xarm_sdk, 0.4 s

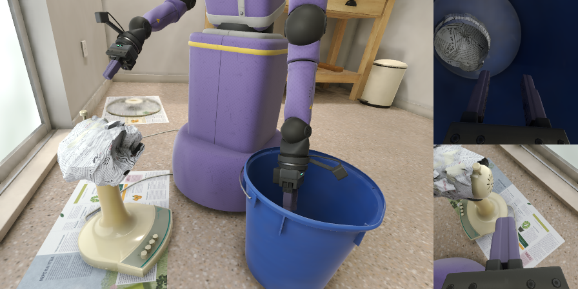R 307 -238 399, 77 11 -63, 14 -99 -1, 0. L 246 283 170, 31 21 -93, 95 -7 30, 36. Camera 712 336 534, -78 -44 -45, -52 85 7
right.set_servo_cartesian([307.4, -238.1, 399.2, -179.3, -51.0, 7.2])
right.set_gripper_position(0)
left.set_servo_cartesian([245.9, 282.9, 170.5, 162.1, -13.1, 89.8])
left.set_gripper_position(446)

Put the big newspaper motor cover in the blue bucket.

right.set_servo_cartesian([307.3, -238.0, 399.3, -179.4, -51.0, 7.3])
left.set_servo_cartesian([247.8, 285.5, 215.6, 162.1, -13.2, 89.7])
